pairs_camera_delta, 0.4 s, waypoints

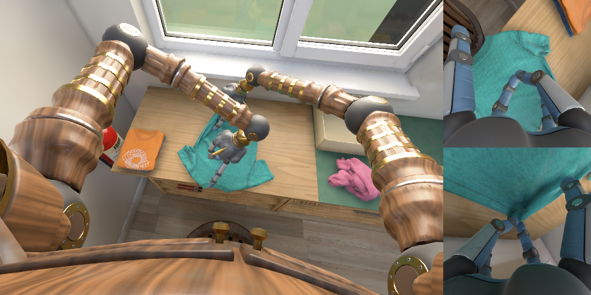R -10 -194 1012, -52 32 79, -84 -36 -40, 0, tips 0 -9 181, 116 0 177, 1 8 183, -115 0 177. L -23 40 841, -46 35 82, -87 -34 -35, 0, tips 0 8 179, 124 0 174, 0 -6 178, -110 0 180. Base. Camera 1705, 0 -47 -88

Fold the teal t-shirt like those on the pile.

R: position x=+9 y=+9 z=+12 rotation rx=+0.9 ry=-6.3 rz=+3.3 thumb thumb_x=+0 thumb_y=+32 thumb_z=-22 index index_x=+0 index_y=+0 index_z=+0 middle middle_x=-1 middle_y=-46 middle_z=-34 | L: position x=+32 y=+23 z=+32 rotation rx=+0.8 ry=-4.9 rz=+2.5 thumb thumb_x=+0 thumb_y=-2 thumb_z=-2 index index_x=+9 index_y=+0 index_z=-6 middle middle_x=+0 middle_y=+1 middle_z=-2 ring ring_x=-14 ring_y=+0 ring_z=-7 | base forward=+0 left=+0 turn_left=+0.0
